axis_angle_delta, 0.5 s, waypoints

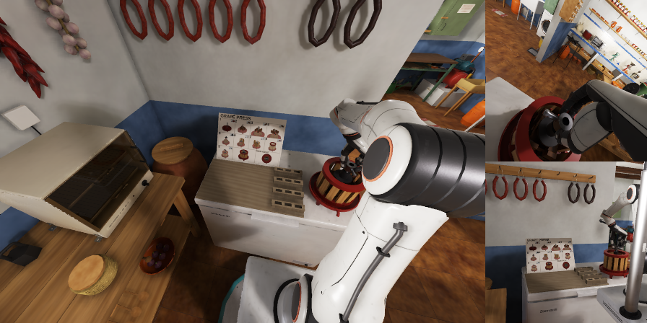R 607 -210 1092, 1 -1 -100, 0 -100 1, 32, tips 20 38 176, 34 92 178, 8 92 177, -14 61 80, -31 60 72. Base. Head 12 46. Camera 20 172 1637, 68 14 -72, 20 -98 0

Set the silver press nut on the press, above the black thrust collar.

position: 0.1 0.1 0.1; rotation: 0.84 0.13 0.53 0.1; gripper: 3.7; thumb: 0.0 -0.3 0.0; index: 0.0 0.2 0.0; middle: 0.0 0.3 0.0; ring: 0.0 0.0 0.0; little: 0.1 0.0 0.0
base: 0.0 0.0 0.0
head: -0.1 0.0
